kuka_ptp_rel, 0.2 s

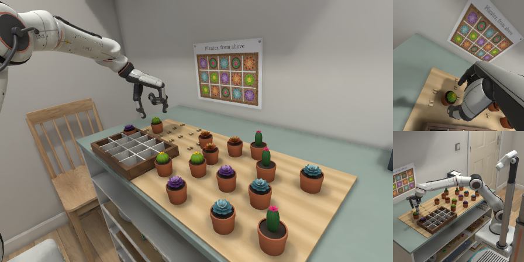R joints -41 32 71 -55 70 51, 668 403 106, 0 0 -100, 97 -26 0, 47, tips 21 19 177, 21 114 178, 9 61 105, -14 57 93, -30 56 85. Torso joints 349. Base. Camera 201 -396 375, 61 70 -39, 72 -68 -10

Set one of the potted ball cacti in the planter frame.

PTP_REL {A1 0.03, A2 0.16, A3 1.34, A4 -0.01, A5 -1.51, A6 1.48}
GRIP(39.9)
SET_thumb({thumb_x -0.1, thumb_y 4.7, thumb_z 0.0})
SET_index({index_x 0.1, index_y -5.2, index_z 0.0})
